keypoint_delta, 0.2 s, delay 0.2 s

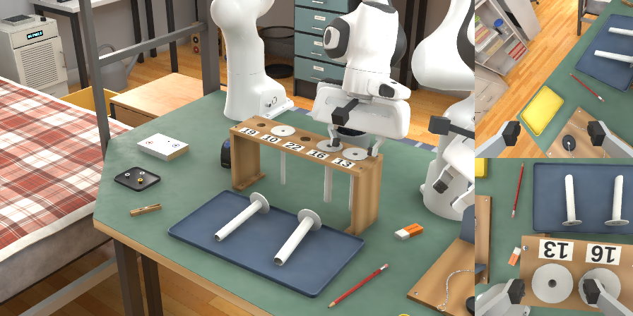R 220 584 1134, -17 95 -26, -82 1 58, 70. L 318 521 835, -68 71 -16, 1 23 97, 80. Camera 1467, -2 47 88, 100 3 0

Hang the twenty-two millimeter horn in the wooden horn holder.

R469473472530516566499496475
